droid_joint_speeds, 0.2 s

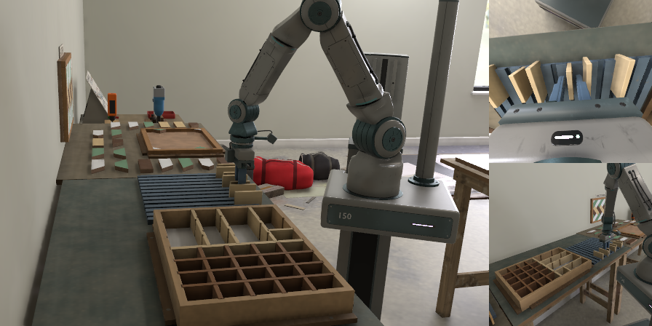R joints 53 28 -37 130 32 31 -53, 92 -375 29, 0 0 -100, 88 47 0, 22. Torso joints 487. Base. Camera 1538 -55 502, -94 -20 -26, -22 97 5

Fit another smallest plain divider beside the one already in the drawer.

[0.00, 0.00, 0.00, 0.00, 0.00, 0.00, 0.00, 1.00, 0.000, 0.000, 0.000, 0.00]
